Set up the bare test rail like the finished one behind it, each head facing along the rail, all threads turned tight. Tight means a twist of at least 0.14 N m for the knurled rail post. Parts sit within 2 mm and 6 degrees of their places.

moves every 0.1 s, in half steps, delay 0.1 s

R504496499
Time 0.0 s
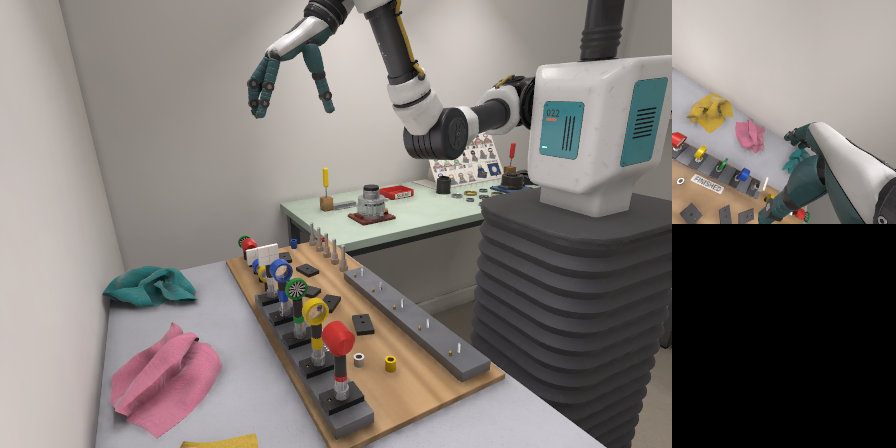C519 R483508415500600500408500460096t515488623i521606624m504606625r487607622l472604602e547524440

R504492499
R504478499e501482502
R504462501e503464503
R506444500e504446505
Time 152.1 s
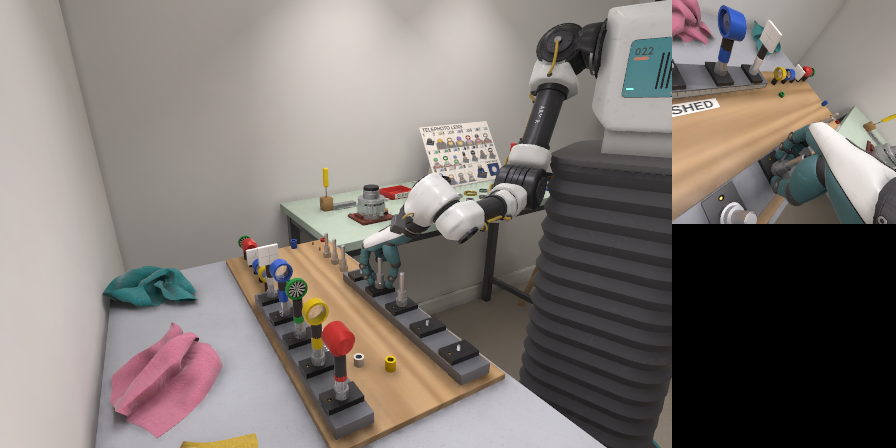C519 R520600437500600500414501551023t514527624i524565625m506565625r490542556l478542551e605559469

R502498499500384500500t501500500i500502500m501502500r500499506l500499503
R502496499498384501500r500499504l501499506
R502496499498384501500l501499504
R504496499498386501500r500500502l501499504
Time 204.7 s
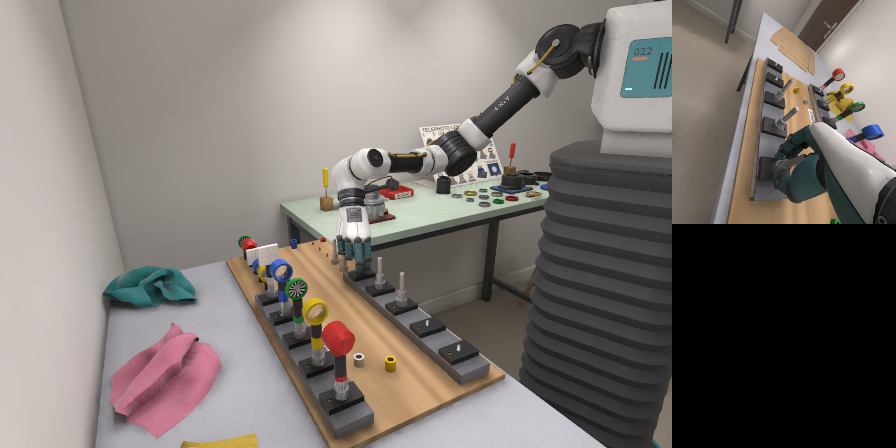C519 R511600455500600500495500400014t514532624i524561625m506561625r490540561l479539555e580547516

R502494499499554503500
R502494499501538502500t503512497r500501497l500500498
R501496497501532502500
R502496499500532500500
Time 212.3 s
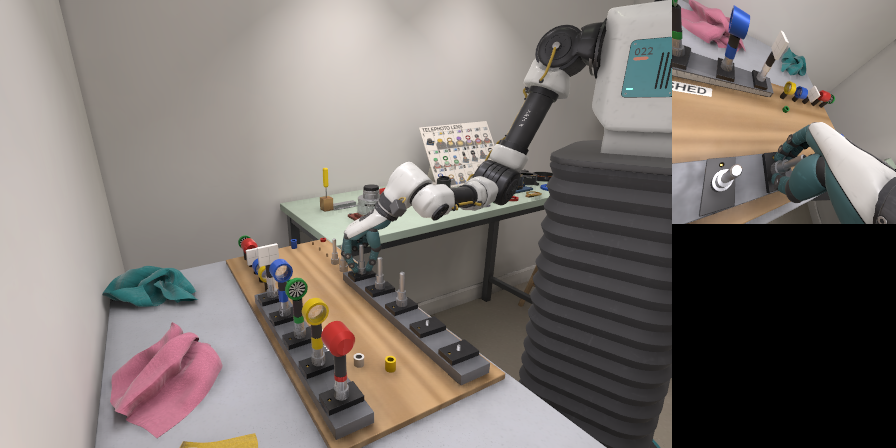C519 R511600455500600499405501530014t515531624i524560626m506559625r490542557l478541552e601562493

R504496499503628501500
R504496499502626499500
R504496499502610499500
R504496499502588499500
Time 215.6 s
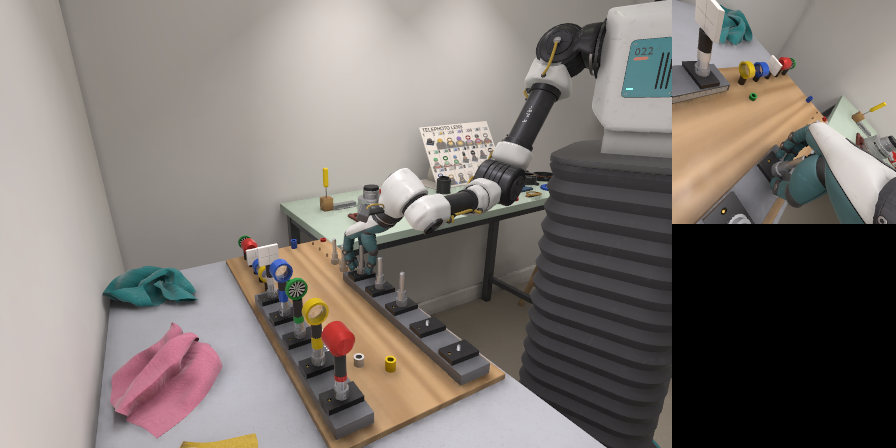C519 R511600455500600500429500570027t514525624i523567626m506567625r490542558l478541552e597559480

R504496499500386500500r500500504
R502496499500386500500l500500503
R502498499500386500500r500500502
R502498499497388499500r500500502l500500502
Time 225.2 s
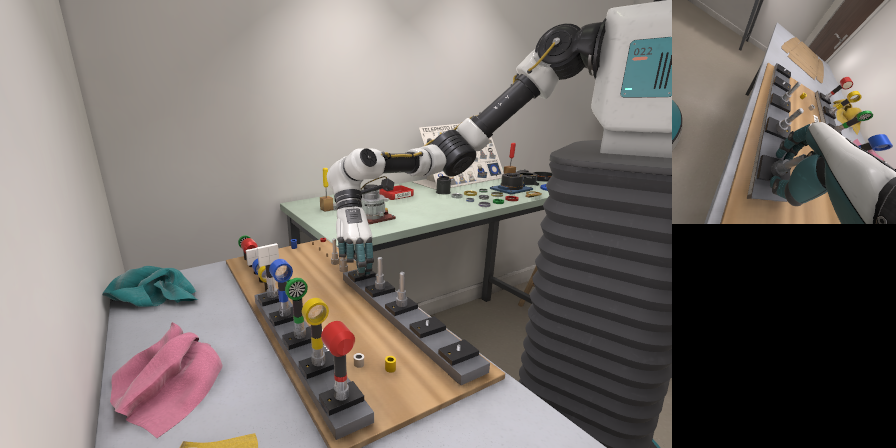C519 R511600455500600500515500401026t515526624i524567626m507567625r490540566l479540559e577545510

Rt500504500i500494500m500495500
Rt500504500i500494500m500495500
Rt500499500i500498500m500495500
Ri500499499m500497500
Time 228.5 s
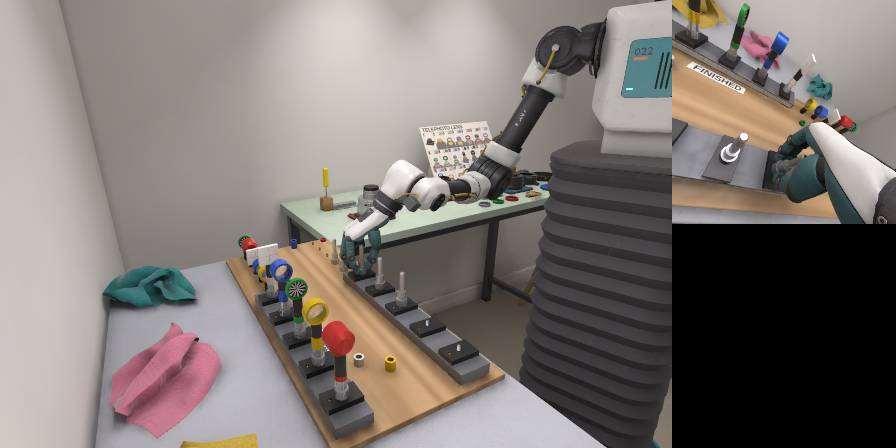C519 R511600455500600500402500483012t514532624i524559626m506560625r490542556l478542551e601562505

R503494501501524502500
R503494501502522499500t508528489
R503494501502522499500
R503496501500492500500
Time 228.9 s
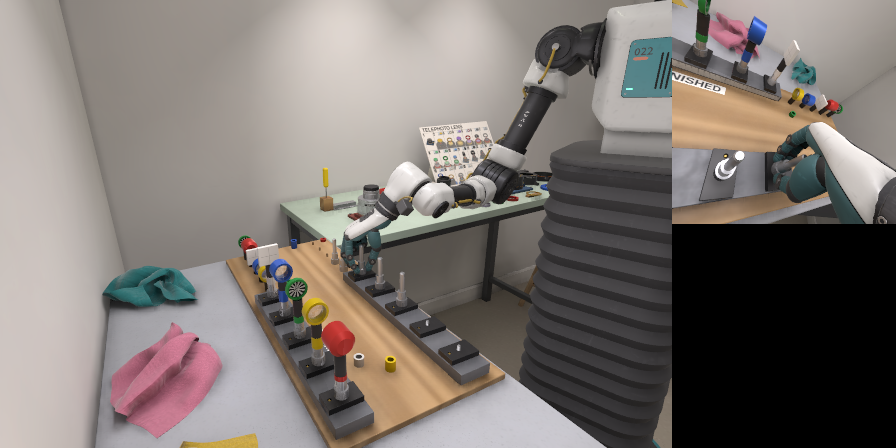C519 R511600455500600500400500507012t513532624i525558625m506560625r490542556l478542551e602563499

R504496501499484503500
hold
hold
hold
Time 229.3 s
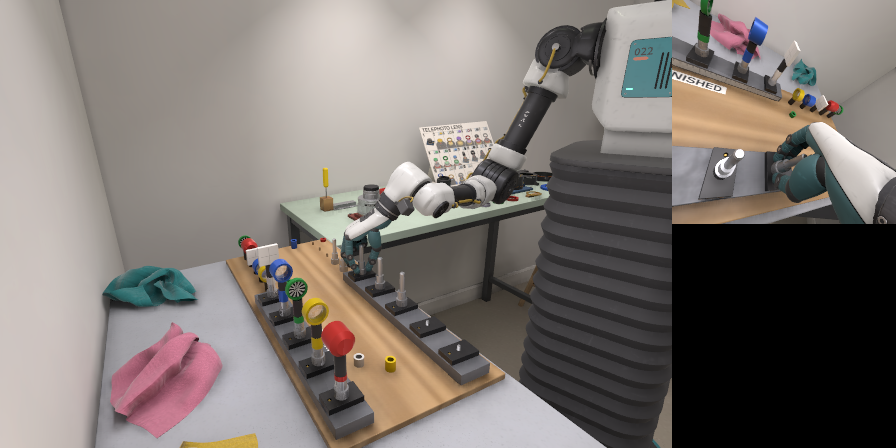C519 R511600455499600500400499504012t514532624i525558625m506560625r490542556l478542551e602563500

R503496501499512498500
R503496503499526498500
R503496503501532497500t507528488i495483493
R503496501502534499500
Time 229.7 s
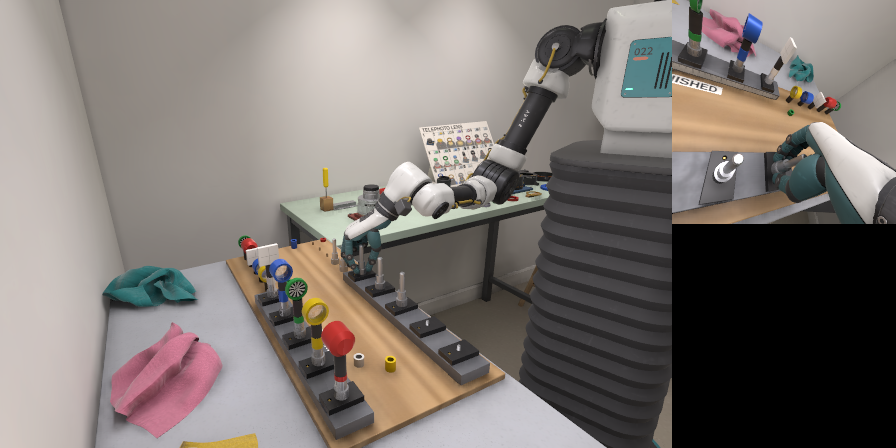C519 R511600455500600499400500509012t514532624i525558625m506560625r490542556l478542551e602563498

R503496503500534500500
R503496503500534500500
R503496503500532500500t509528488
R503496503502532499500
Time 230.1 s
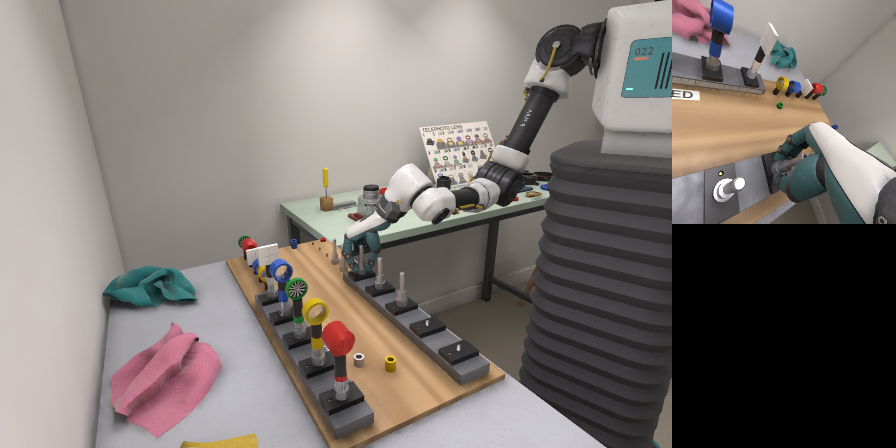C519 R511600455500600499406500534012t513532624i525558625m506560625r490542556l478542551e601563492

R503496503502522499500
hold
Rt511529488m499486494
hold
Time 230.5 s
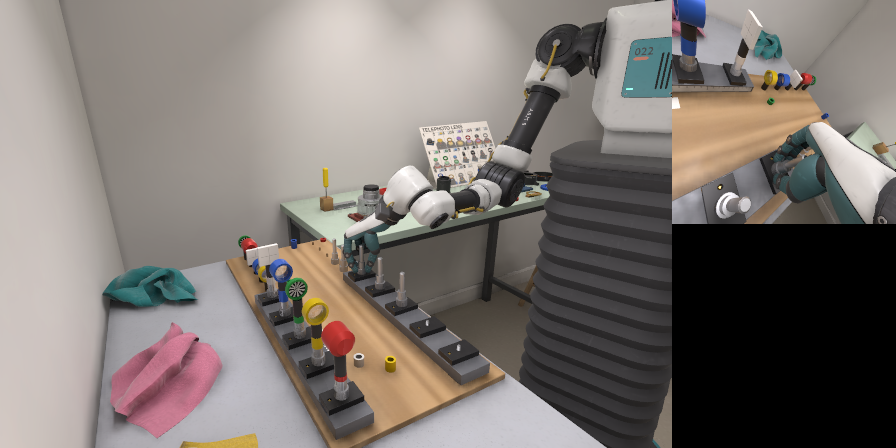C519 R511600455500600500412500547012t512532624i525558625m506560625r490542556l478542551e600562488

hold
R503496501500500500500
hold
Rt512529488
hold
Rt508518494i497490496m499492496
R503496503t501503499i499498499m500498499
R504494505500502500500t500498500i500502500m500502500
Rt500496500i500504500m500504500
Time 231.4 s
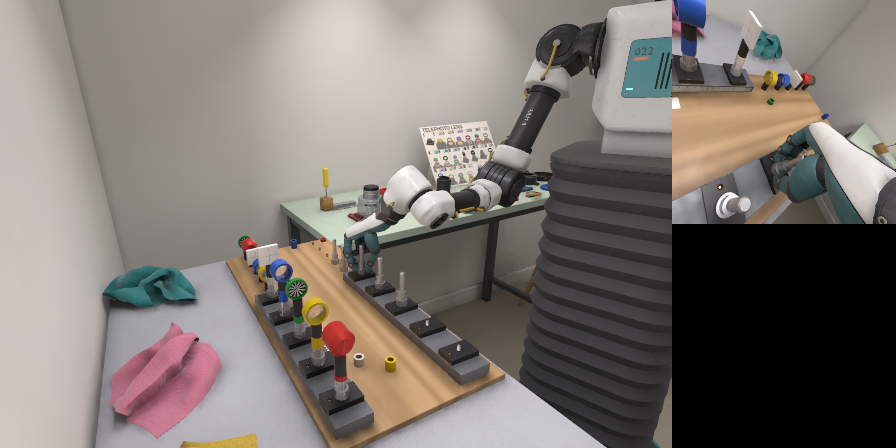C519 R511600455500600500412500547012t513531624i525558625m506560625r490542556l478542551e600562488

Rt501494500i500508500m500508500r500499501l500499501
Rt502495500i500508500m500506500r500497503l500500503
Rt502498500i499506500r500498506l500498505
Rt501501500i499501500l500499503
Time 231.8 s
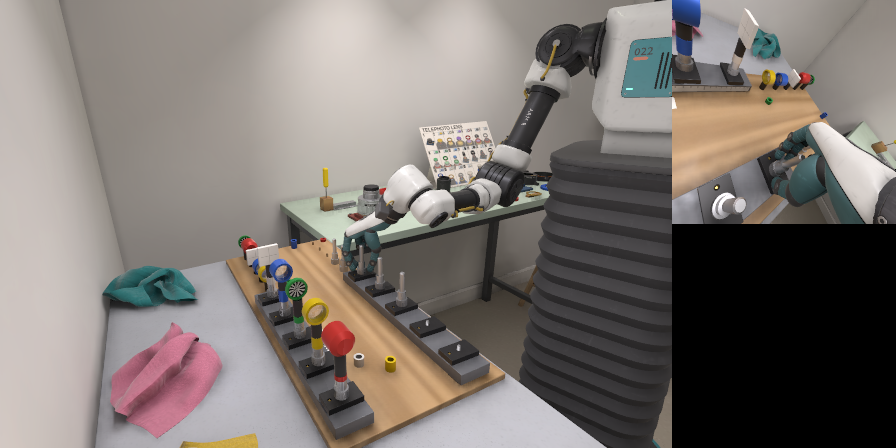C519 R511600456500600500412500548026t513525624i525566626m506567625r490541557l478541552e600562488

Rt501502500l501498505
Rr500500502
Rr500500502l501499503
Rr500500502l500500502
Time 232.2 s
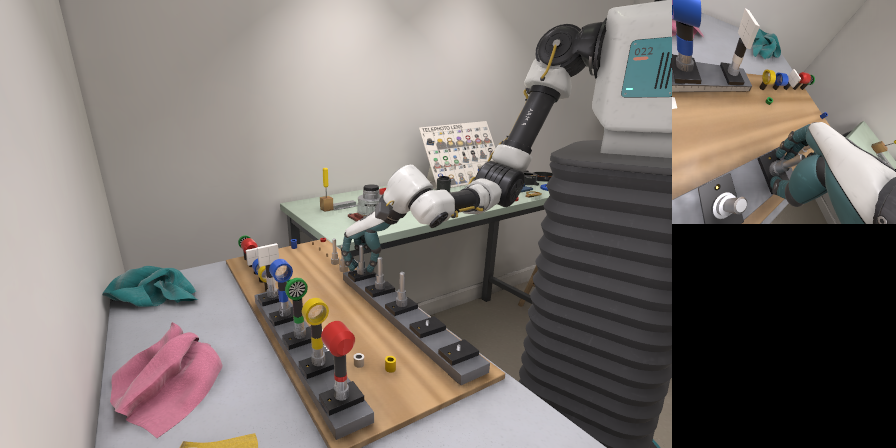C519 R511600455500600500412500548026t515526624i524568626m506567625r490540562l478540557e600562488

Rr500500502
Rt500496500i500504500m500504500r500500502
R502488499t500484500i500516500m500516500
R502476499
R502452499
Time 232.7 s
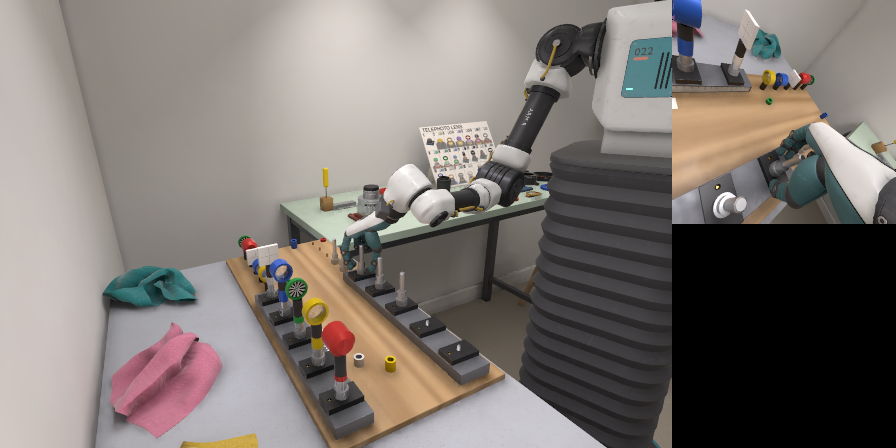C519 R511599455500600500412500548043t515518624i524576626m506576625r490540566l479539560e600562488

R502432499
R501422502
R498428507
R491446522500498500500
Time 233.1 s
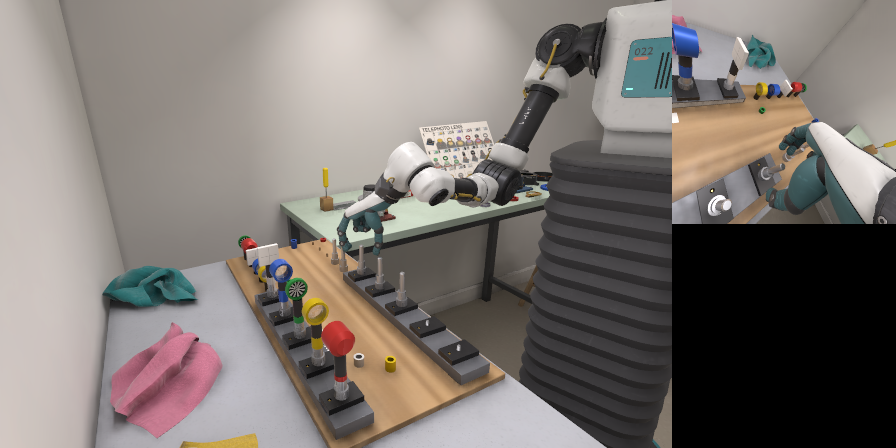C519 R511588455500600500412500548057t515511624i524583626m506583625r490540566l479539560e598560488

R482466538500496500500
R468484566500494500500
R457494589500494500500
R451508600500492500500
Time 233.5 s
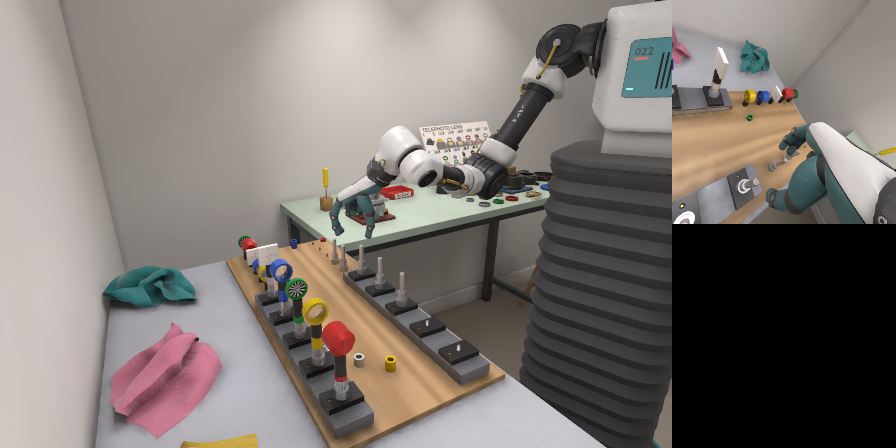C519 R506581465500600500411500545058t515510624i524583626m506583625r490540566l479539560e592558495

R452522598500492500500
R464532578500494500500
R475530555500496500500
R487518530
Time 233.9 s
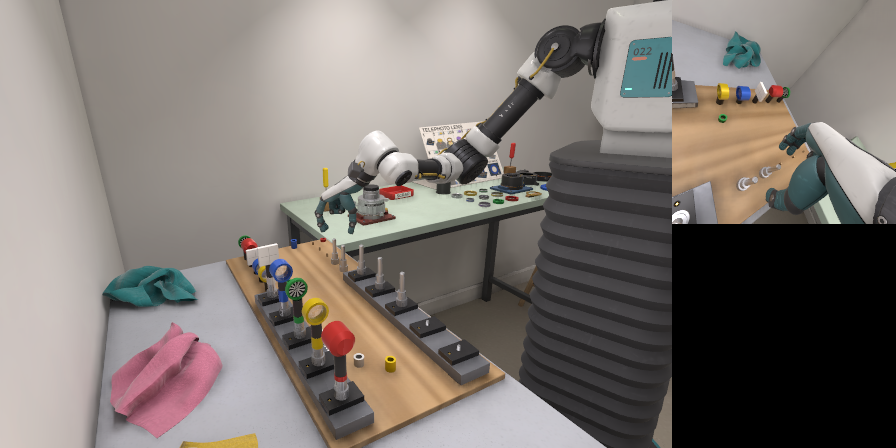C519 R497586483501600499409501541058t515510624i524583626m506583625r490540566l479539560e587552515

R493508515501498502500
R498502505
R501500502
hold
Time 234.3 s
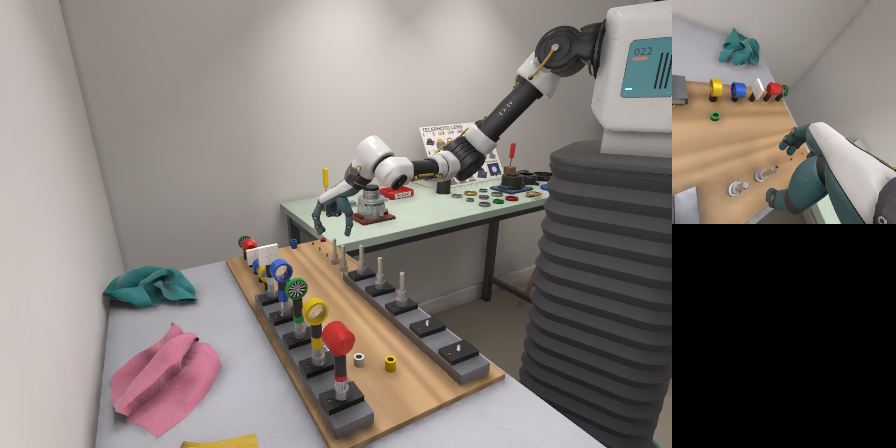C519 R495588486500600500408500540058t515510624i524583626m506583625r490540566l479539560e586551519

hold
R502496499
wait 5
R502502499t500506500i500495500m500495500
R502512499
R502528499t500506500i500495500m500495500
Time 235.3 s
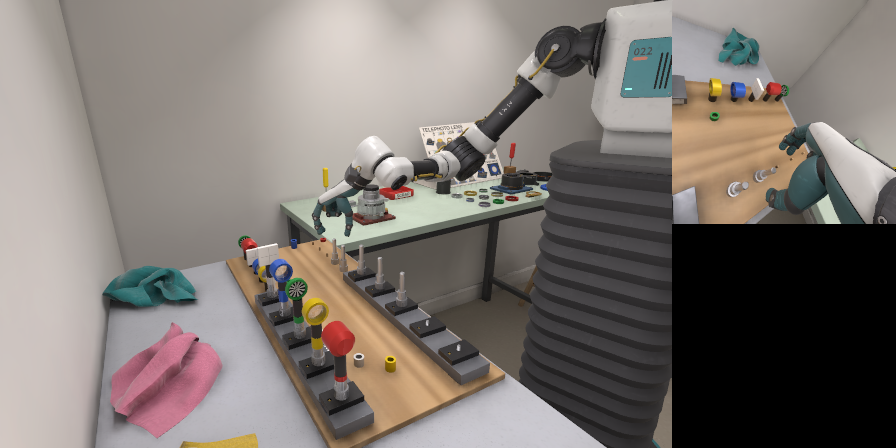C519 R495589486500600500408500540056t515511624i524582626m506583625r490540566l479539560e586551520

R501540497t500504500i500495500m500495500
R501550497t500504500i500495500m500495500
R501556497i500495500m500495500
R502554499t500503500i500494500m500495500
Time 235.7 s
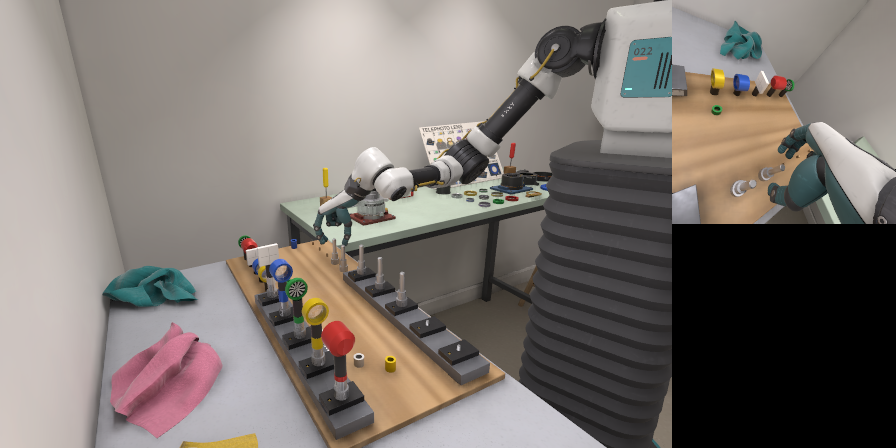C519 R495597486500600500408500540043t515518624i524575626m506576625r490540566l479539560e588553517

R502548499t500503500i500494500m500495500
R502534499t500504500i500494500m500495500
R502520499t500504500i500494500m500495500
R502506499t500504500i500494500m500495500
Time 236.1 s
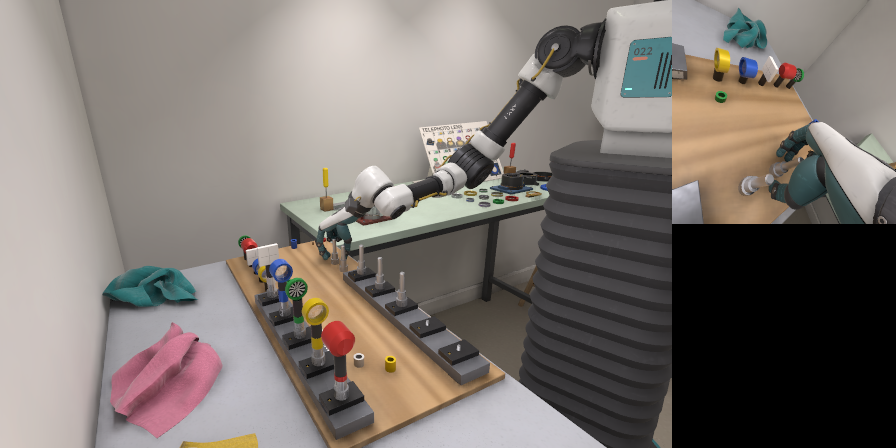C519 R495607486500600500408500540033t515521624i524568626m506570625r490540566l479539560e590555513

Rt500504500i500494500m500495500
Rt500504500i500494500m500495500
Rt500504500i500494500m500495500
Rt500504500i500494500m500495500
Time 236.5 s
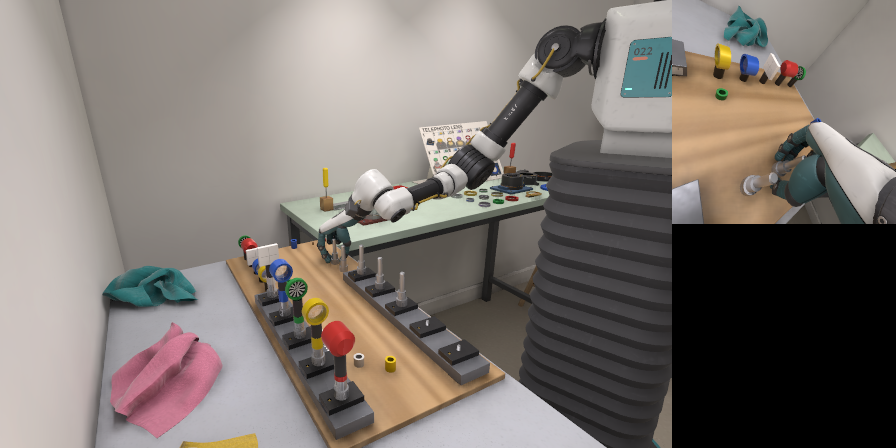C519 R495608486500600500408500540021t515526624i524561626m506563625r490540566l479539560e591556513

Rt500504500i500497500m500495500
R504498499t500501500i499497499m500499500
R504498499t500506498i499495498m500498498l500500499
Rt501511497i498493497m500495497r500500497l501500497
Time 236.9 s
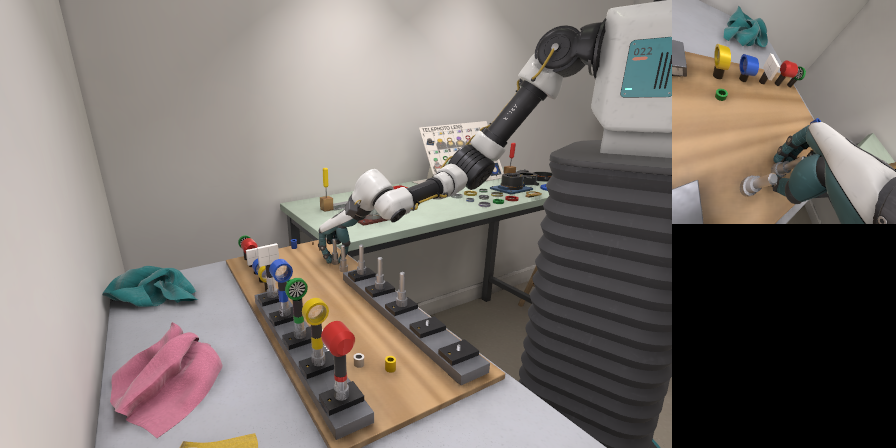C519 R495608486500600500408500540016t515528625i524558626m506560626r490540566l479539560e591556513

Rt501514496i498491497m500493497
Rr500500497
Rr500500497l501500498
Rl500500498
R502490499r500500497l500500498
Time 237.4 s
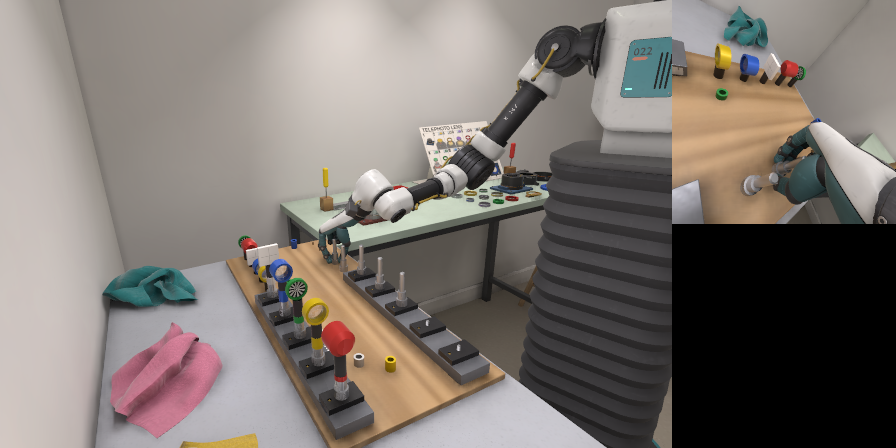C519 R495608486500600500408500540014t515530624i524558626m506560625r490540562l479539557e591556513

R504480499r500500497l500500498
R501462497500492500500
R498444494500480500500r500501497l500501498
R492440490500460500500t501510497i499493497m500494497l500501498
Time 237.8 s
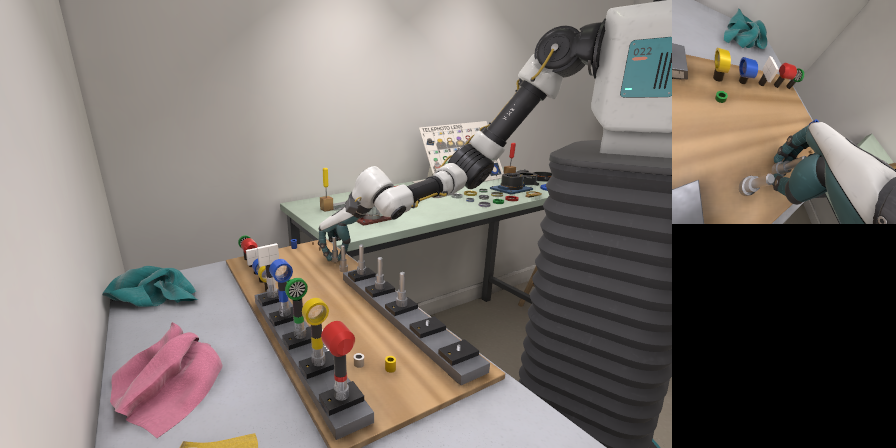C519 R495605486500600500408500538014t515530624i524558626m506560625r491540559l479539554e590555514

R486456484500438500500t501508498i499494498m500495498
R480476479500422500500t501509498r499501499l500501499
R477488476500414500500l500501499
R477494476500412500500t501512497i499493498r499502499
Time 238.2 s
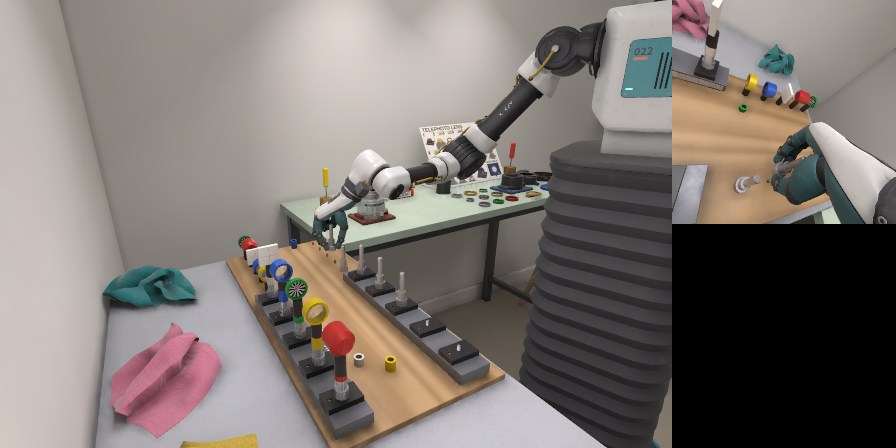C519 R493597484500600500400500508014t515529624i524557626m507559625r491541557l479540552e587550523

R479496476498416501500t502513496m499494497l500501499
R481494477498422501500t502514496
R482496479498426501500i498493497
R481496481500428500500r500501500
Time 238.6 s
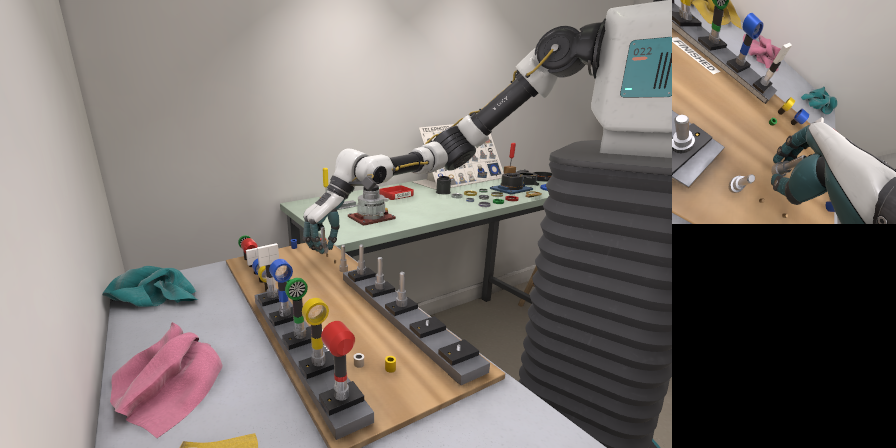C519 R488597478501600500416501446013t515530624i525557626m506559625r490542556l478542551e581544525

R483496481500432500500
R490494482498446501500
R495494487499464503500
R501496496501482502500
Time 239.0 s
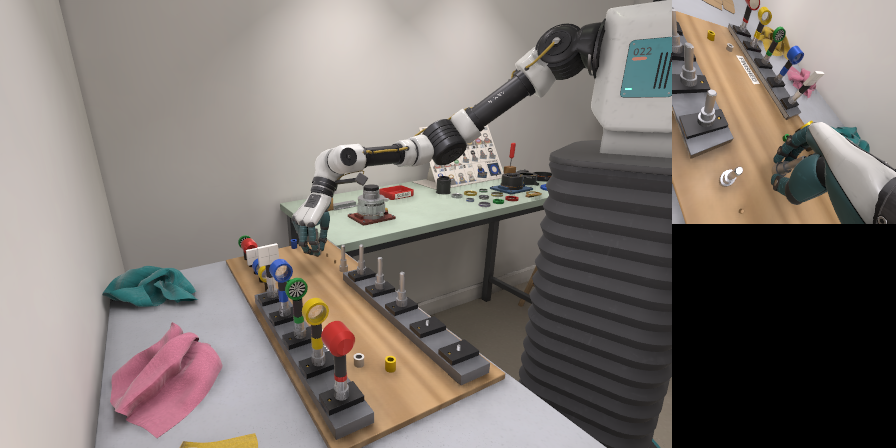C519 R484597475501600500447500415013t515530624i524557625m506559625r490543556l478542551e571538515

Rt501509498i499494499m500496499
hold
Ri498494498
Rm500496498
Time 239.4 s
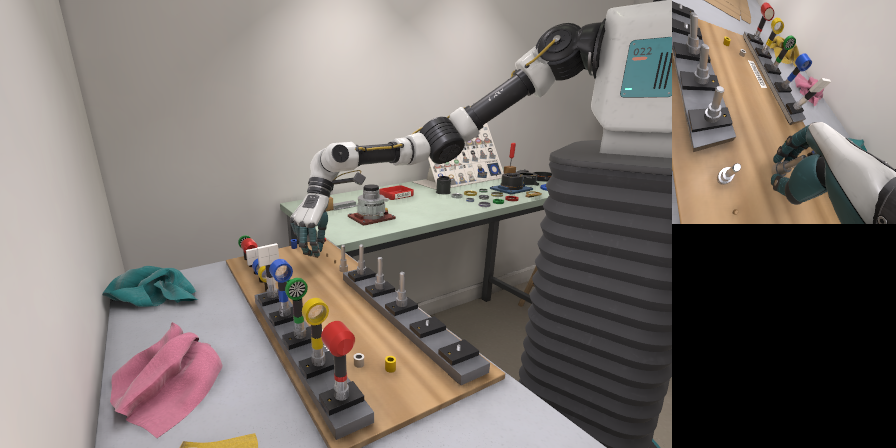C519 R484597474500600500455500411014t515529624i525557626m506560625r490543556l478542551e570537513

B502503500
B506511500
B512523500
B519535500
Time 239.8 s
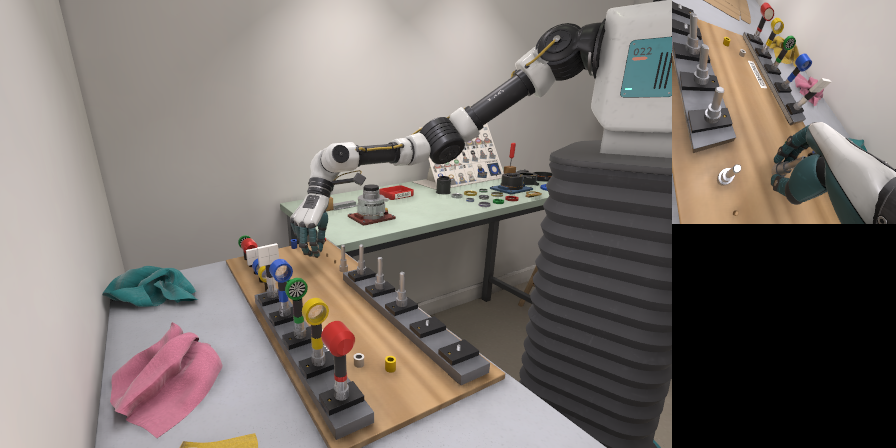C519 R484597473500600500454500411014t515529624i524557626m506559625r490543556l478542551e570537511

B525545500
B529553500
B531557500
B532559500
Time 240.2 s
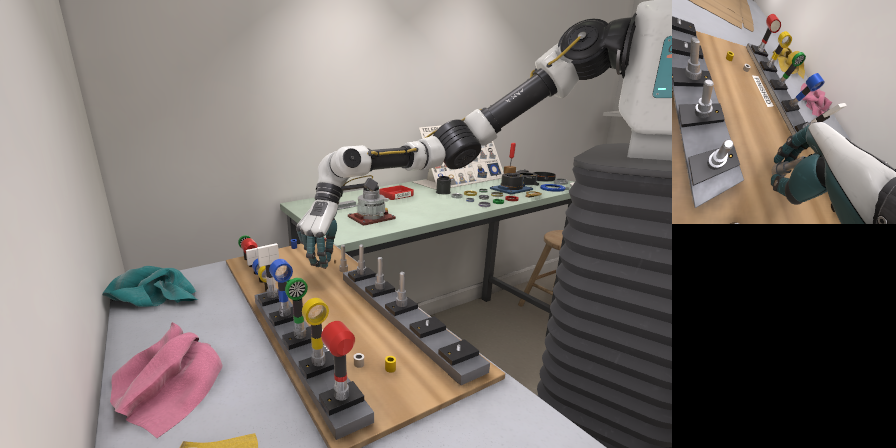C519 R490597454500600500454500411014t515529624i524557626m506559625r490543556l478542551e577537493

B532558500
B529553500
B525547500
B520538499
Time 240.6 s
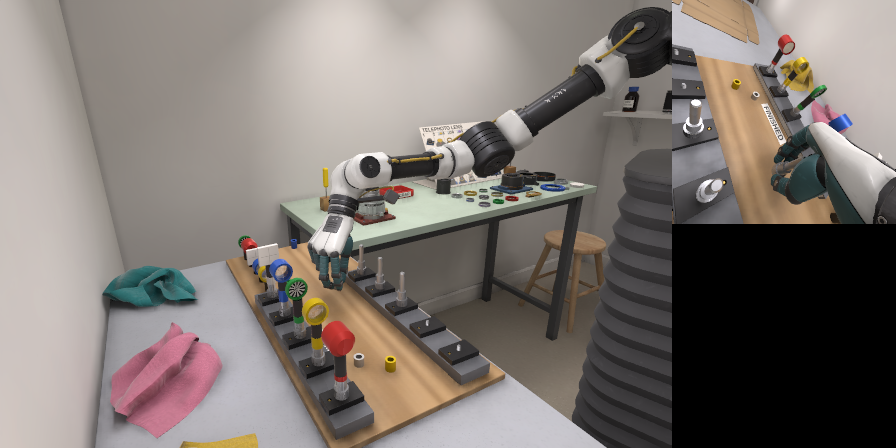C519 R498597428500600501454501411014t515529624i524557626m506559625r490543556l478542551e584537467

B515528499
B508515500
hold
Rt500510497i499495498
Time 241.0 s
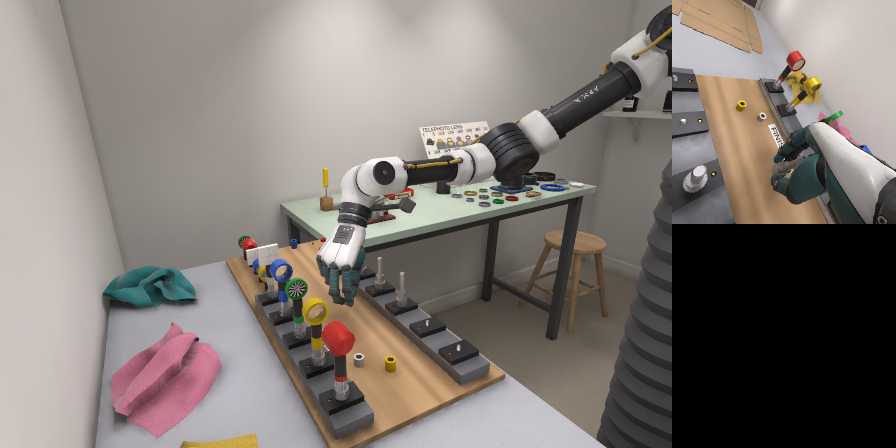C519 R503597415500600501454501411014t515529624i524557626m506559625r490543556l478542551e588536454

hold
hold
hold
hold
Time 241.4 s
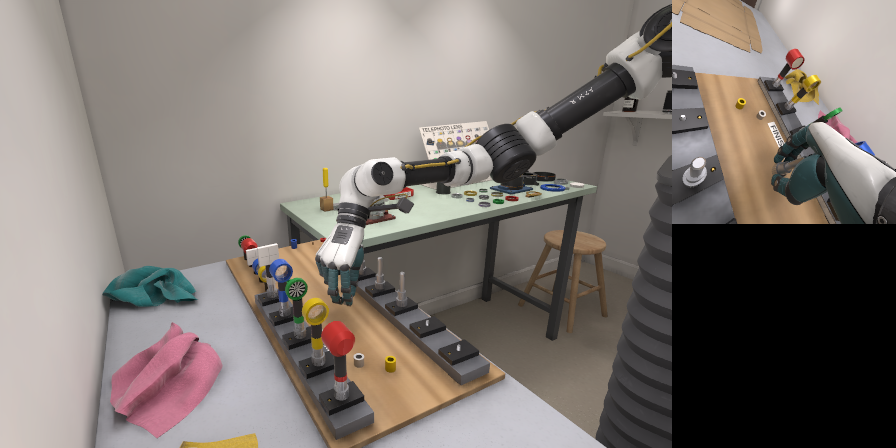C519 R502597417500600500454500411014t515529624i524557626m506560625r490543556l478542551e588537455

hold
hold
hold
R510488499500492500500
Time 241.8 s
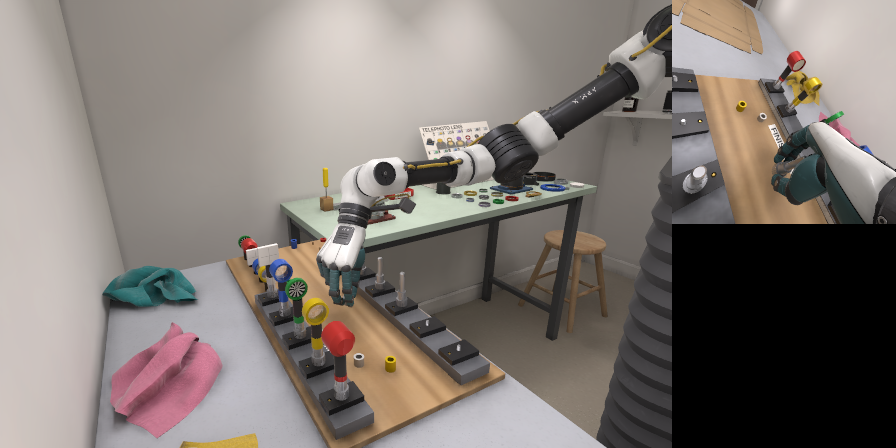C519 R502597416500600500454500411014t515529624i524557626m506560625r490543556l478542551e589537454

R521482493500480500500
R536480487498462501500
R550486480500442500500
R569492473500420500500
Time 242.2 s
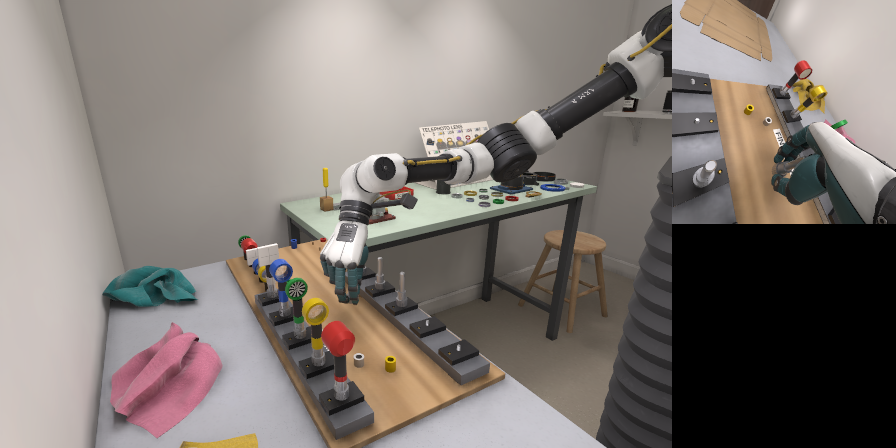C519 R506595414500600500466500406014t515529624i524557626m506560625r490543556l478542551e588536456

R585494464500402500500t501511497i499494498
R593496463500392500500t501512497i499493498m500495498
R594494460500388500500t501513496m500494497
R587494465499398498500
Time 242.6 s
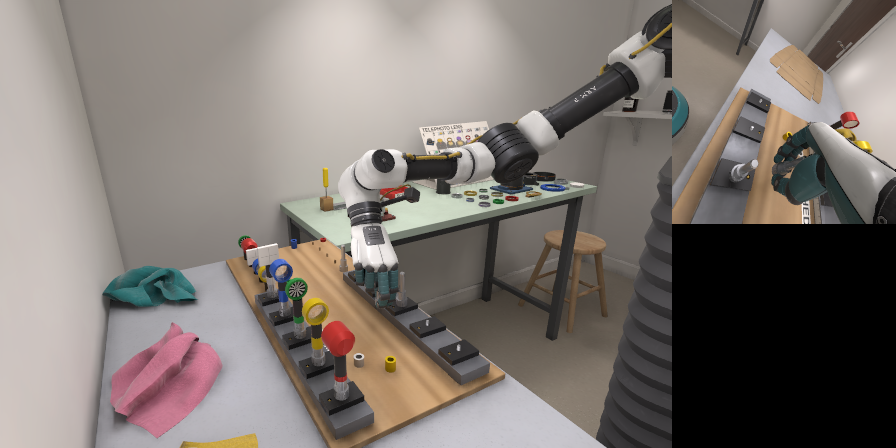C519 R520594408499600500528500404014t515530624i524557626m506560625r490543556l478542551e587536450

R576496469501410497500i498493497
R558496477501432497500
R541496485501454497500
R527496493500474500500t501511497i499494498m500495498
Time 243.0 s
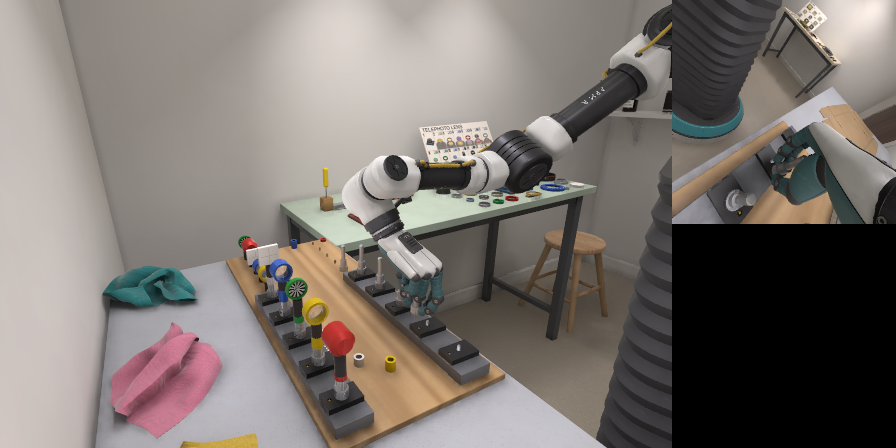C519 R533594403500600500576500434013t515530624i524557626m506560625r490543556l478542551e588538438

R516496497500486500500t501509498i499495499m500496499
hold
hold
R504496499i499494498
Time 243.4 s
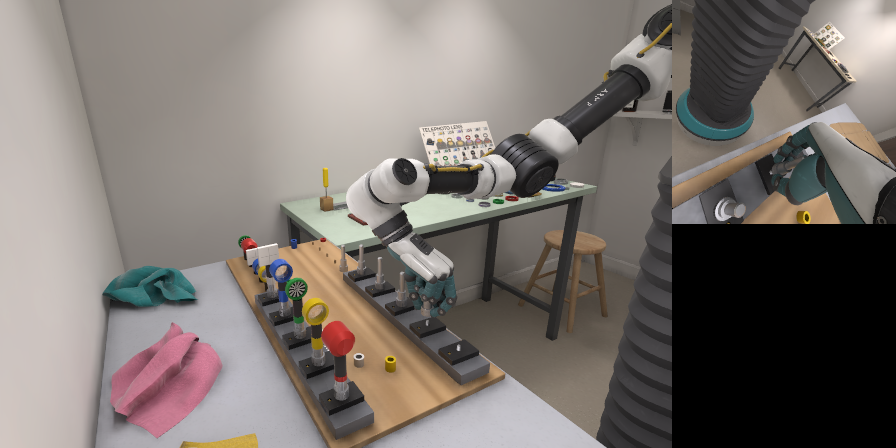C519 R538594401500600500586500449014t515530624i524558626m506560625r490543556l478542551e589539436

hold
hold
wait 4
R504498501500498500500
R504502501
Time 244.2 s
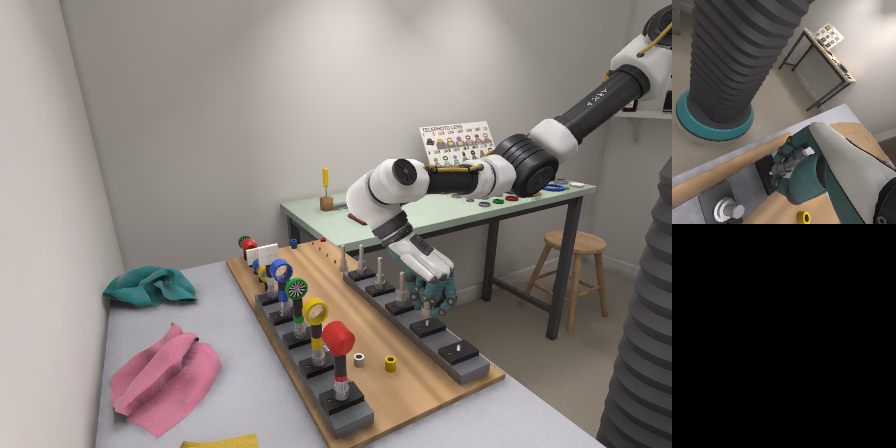C519 R538594401500600500586500449014t515529624i524557626m506560625r490543556l478542551e589539436

R504506501
R504508501
R506508500
R506508500
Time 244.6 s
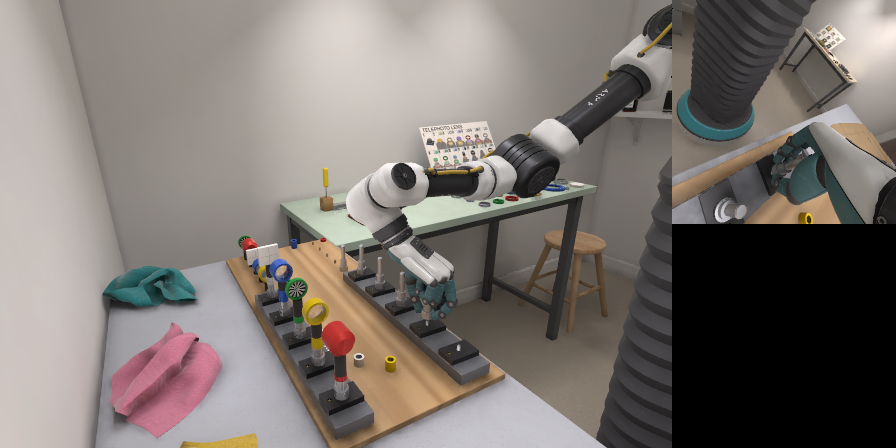C519 R538596401501600500586499449014t515529624i524557626m506560625r490543556l478542551e589539435

R504504501
R502502499t502509498
R502502499
R504504501
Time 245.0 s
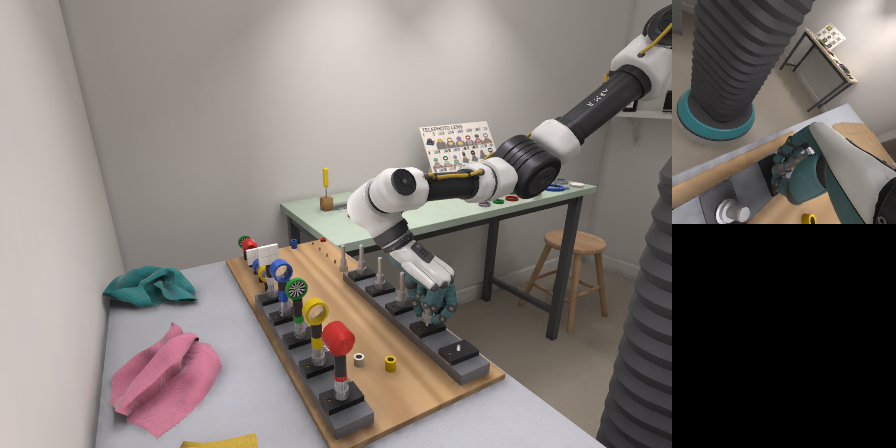C519 R538598401501600500586499449014t515529624i524557626m506560625r490543556l478542551e589540434

R504504501
R504502501
hold
hold
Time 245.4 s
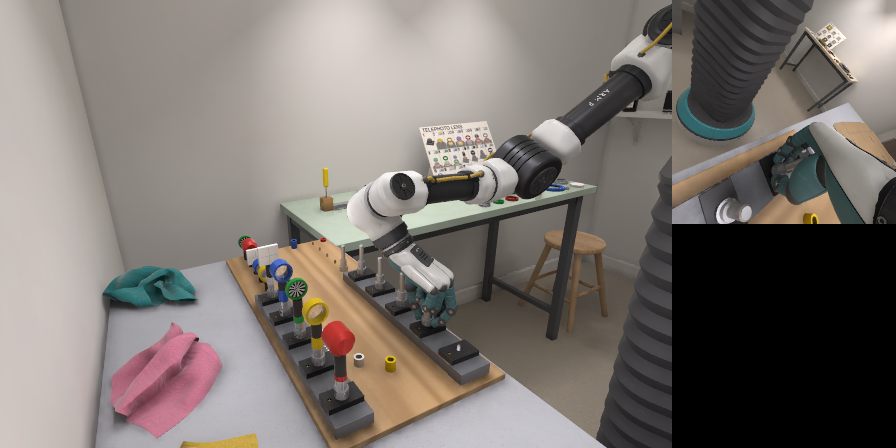C519 R538599401500600500586499449014t515529624i524557626m506559625r490543556l478542551e589540434

R503498501501516502500t502511497
R503498501501536502500t502513497i499494498m500495498
R503498501501568502500t502514496i498493497m500494497
R502498499500594500500
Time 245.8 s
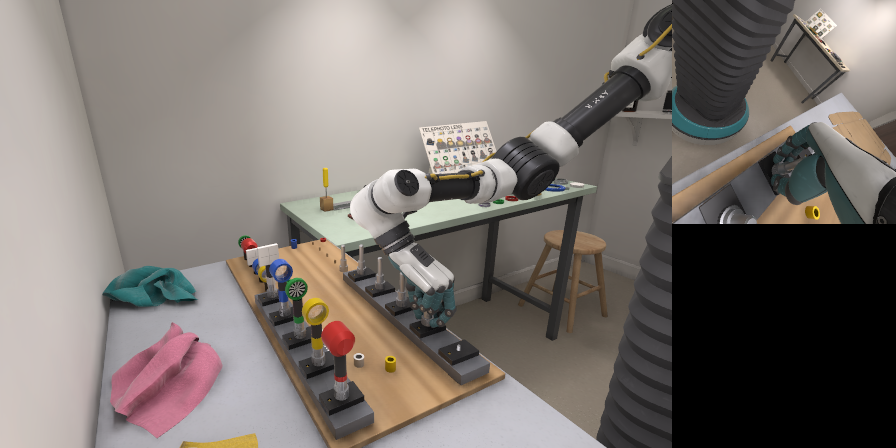C519 R538599401500600500577500437014t515530624i524557626m506560625r490543556l478542551e590541438

R502498499499608498500
R502498499497610499500
R502498499498604501500
R502498499499600503500
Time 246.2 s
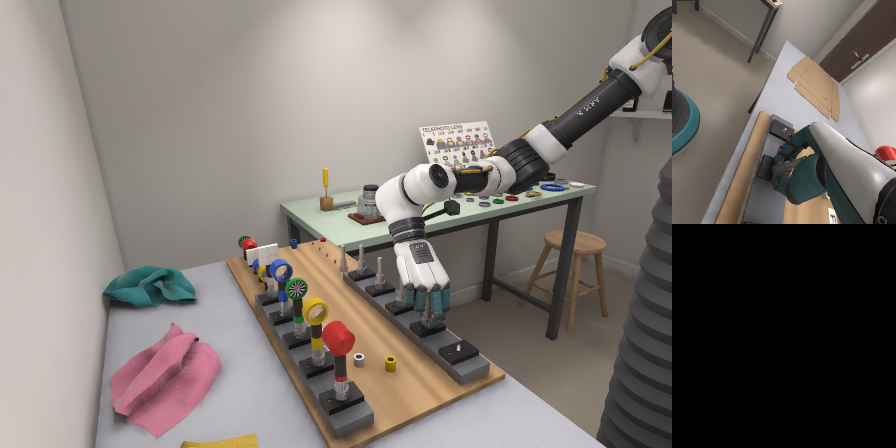C519 R538599401500600501517500401013t515530624i524557625m506560625r490543556l478542551e598545460

R501498497498596501500
R501498497498596501500
R502498499500596500500
R502498499501598502500
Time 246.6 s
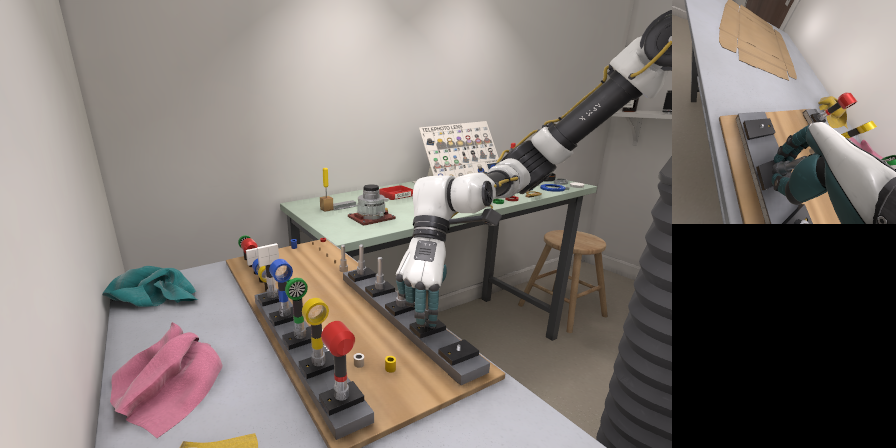C519 R538599400500600500453500412013t515530624i524558625m506560625r490543556l478542551e609548472

R500498500501604502500
R500498500501610502500
R500498500500614500500
R501498502500618500500
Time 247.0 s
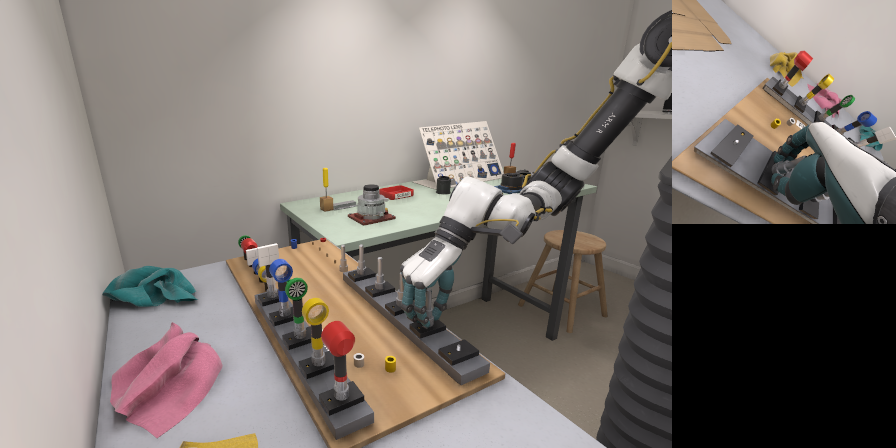C519 R538599400500600500407500463014t515530624i524558626m506560625r490543556l478542551e621559463

R501498502502622499500
R501498502503620501500
R501498502503618501500
R503498503502618499500
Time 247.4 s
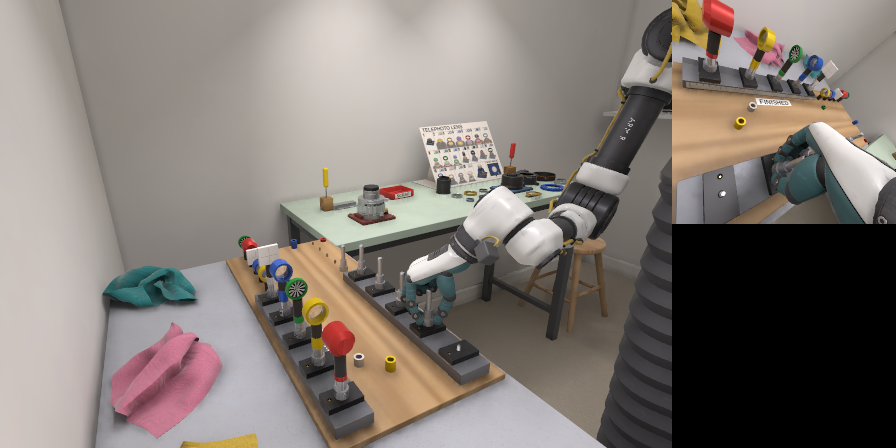C519 R537600401500600499406501533014t516530624i524558626m506560625r490543556l478542551e625565440

R503498503502618499500
R503498503502606499500
R503498503502584499500
R505498502500556500500
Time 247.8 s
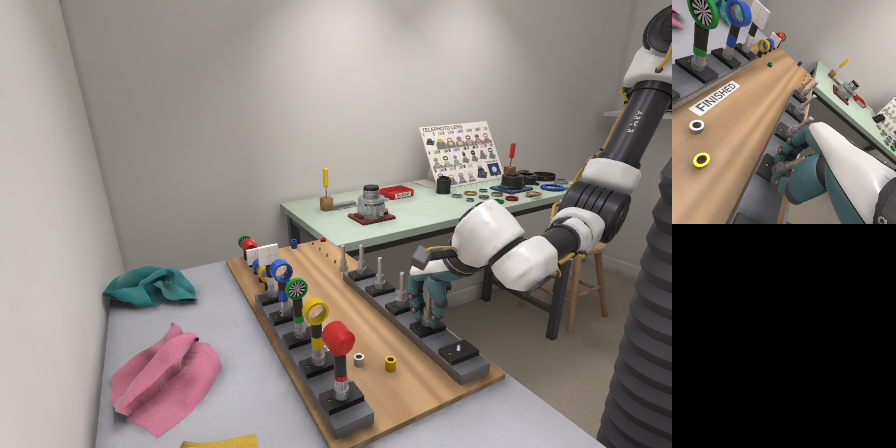C519 R537600401500600500464500593013t516530624i524557625m506559625r490543556l478542551e616559421

R505496502500526500500
hold
R503498501
hold
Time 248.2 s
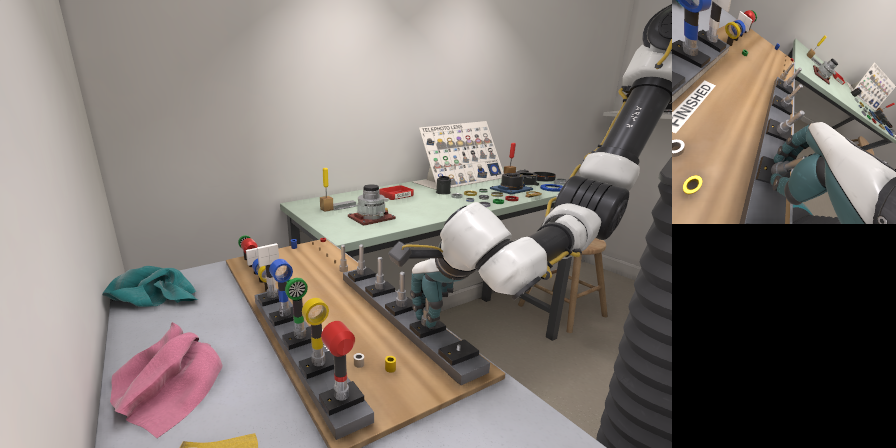C519 R537600401500600500481500598014t516530624i524557625m506559625r490543556l478542551e612555416

hold
R504496501500482500500t501510497i499495498m499496498
R506494498500460500500t500503499i500498499m500499499
R506496498498426501500t500499500i500501500m500501500
R504496499498400501500t499497500i500503500m501503500
